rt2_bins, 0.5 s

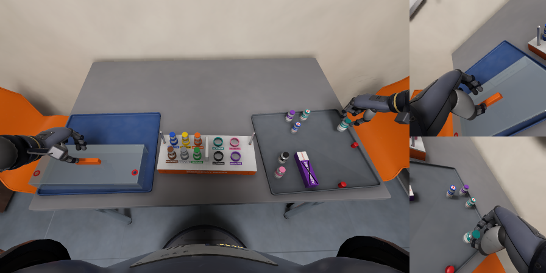R 533 -527 819, 0 0 -100, 78 62 0, 6, tips 15 31 124, 16 60 125, 6 44 69, -10 40 61, -21 39 55. L 385 378 865, 0 0 -100, -100 0 0, 26, tips 15 -26 124, 24 -67 125, 7 -67 126, -10 -40 66, -21 -39 60. Base. Head -1 58. Camera 119 -1 1375, 53 0 -85, -1 -100 0

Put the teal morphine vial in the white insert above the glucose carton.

0 134 220 152 131 126 128 255 128 128 128 128 128 128 128 128 124 128 129 125 127 129 126 128 128 128 128 128 128 186 128 128 128 128 128 128 128 128 128 128 128 128 128 128 128 128 128 128 128 128
